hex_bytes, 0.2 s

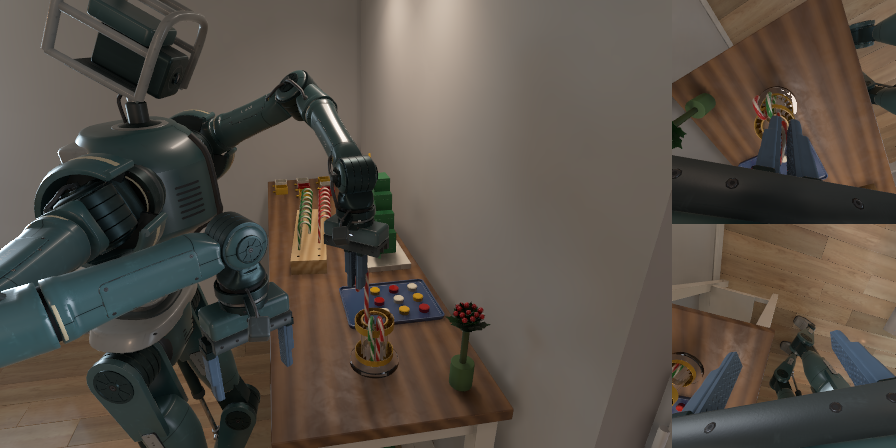R -129 439 483, 0 100 0, -80 0 -60, 96. L 27 429 710, 0 100 1, -85 0 53, 8. Base. Camera 679, -1 40 92, 100 3 0

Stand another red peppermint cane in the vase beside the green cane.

8008008008008008002077FB7F9954800800800F32800800800
